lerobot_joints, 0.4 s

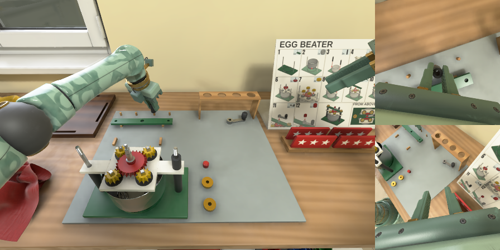R joints 135 70 -106 96 -81 86 120, 541 -319 1092, 30 53 -79, 87 -50 0, 32. L joints 94 13 -74 45 100 -89 25, 728 128 893, 29 -16 -94, -51 -86 -1, 18. Torso joints 239. Base. Head 0 42. Camera 194 0 1280, 74 0 -67, 0 -100 0
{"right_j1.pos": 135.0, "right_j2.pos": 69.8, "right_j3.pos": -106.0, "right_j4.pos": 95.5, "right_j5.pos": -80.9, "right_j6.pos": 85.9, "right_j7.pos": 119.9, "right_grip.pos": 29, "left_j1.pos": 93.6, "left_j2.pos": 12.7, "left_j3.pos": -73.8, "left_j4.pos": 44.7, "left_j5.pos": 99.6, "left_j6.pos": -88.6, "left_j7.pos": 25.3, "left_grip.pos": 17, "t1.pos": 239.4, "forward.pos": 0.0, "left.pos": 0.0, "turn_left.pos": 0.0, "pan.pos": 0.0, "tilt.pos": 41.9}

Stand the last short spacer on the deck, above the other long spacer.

{"right_j1.pos": 135.0, "right_j2.pos": 69.9, "right_j3.pos": -106.0, "right_j4.pos": 95.6, "right_j5.pos": -80.9, "right_j6.pos": 85.9, "right_j7.pos": 119.8, "right_grip.pos": 29, "left_j1.pos": 95.3, "left_j2.pos": 28.4, "left_j3.pos": -74.6, "left_j4.pos": 75.4, "left_j5.pos": 106.3, "left_j6.pos": -97.4, "left_j7.pos": 40.7, "left_grip.pos": 0, "t1.pos": 239.4, "forward.pos": 0.0, "left.pos": 0.1, "turn_left.pos": 0.0, "pan.pos": 0.1, "tilt.pos": 41.9}
